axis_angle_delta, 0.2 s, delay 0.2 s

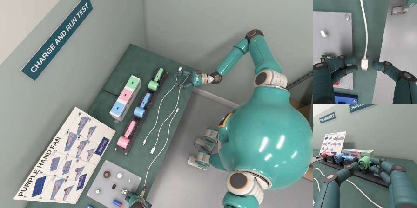R 472 -185 126, 89 46 1, 46 -89 1, 27, tips 0 -23 146, 12 21 146, -12 21 146. L 405 484 13, 8 -1 -100, -100 1 -8, 29, tips 0 23 130, 12 -22 131, -12 -22 131. Base. Camera 394 303 1012, 13 -32 -94, -92 -40 1

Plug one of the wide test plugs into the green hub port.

right position: 0.0 0.0 0.0; thumb: 0.0 0.0 0.0; index: 0.0 0.0 0.1; middle: 0.0 0.0 0.1
left position: 0.1 0.0 -1.7; rotation: 0.61 -0.06 0.79 0.3; gripper: 2.8; thumb: 0.0 0.0 0.0; index: 0.0 0.0 0.0; middle: 0.0 0.0 0.0
